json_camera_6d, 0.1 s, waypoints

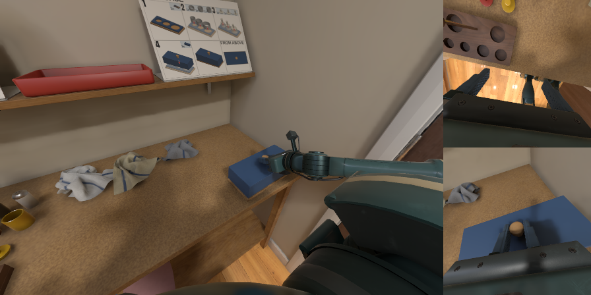R 174 44 591, -38 -1 92, 89 -26 37, 27. L -460 184 194, 0 81 58, 85 -30 43, 110. Base. Head -32 36. Camera 520, 0 -81 -58
{"right": {"position": [0.174, 0.044, 0.591], "rotation": [-0.236, -0.966, -0.108, 0.894, -0.259, 0.365], "gripper": 0.027}, "left": {"position": [-0.460, 0.184, 0.194], "rotation": [-0.524, -0.495, 0.693, 0.851, -0.305, 0.427], "gripper": 0.110}, "base": [0.000, 0.000, 0.000], "head": [-0.551, 0.620]}

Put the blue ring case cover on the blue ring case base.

{"right": {"position": [0.174, 0.050, 0.595], "rotation": [-0.235, -0.966, -0.109, 0.894, -0.259, 0.365], "gripper": 0.020}, "left": {"position": [-0.460, 0.184, 0.193], "rotation": [-0.524, -0.495, 0.693, 0.852, -0.305, 0.426], "gripper": 0.110}, "base": [0.000, 0.000, 0.000], "head": [-0.549, 0.621]}
